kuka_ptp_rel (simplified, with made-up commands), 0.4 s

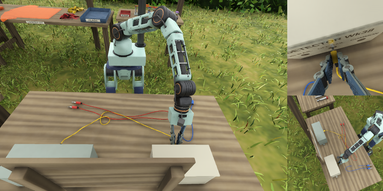R joints -44 60 -32 72 25 34 16, 699 260 68, 41 -3 -91, -6 -100 1, 14. Torso joints 396. Base. Camera 985 44 697, -69 10 -71, 8 99 6

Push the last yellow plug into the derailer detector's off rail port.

PTP_REL {A1 1.24, A2 1.13, A3 0.20, A4 -2.71, A5 -0.05, A6 1.10, A7 -0.09}
GRIP(0.0)
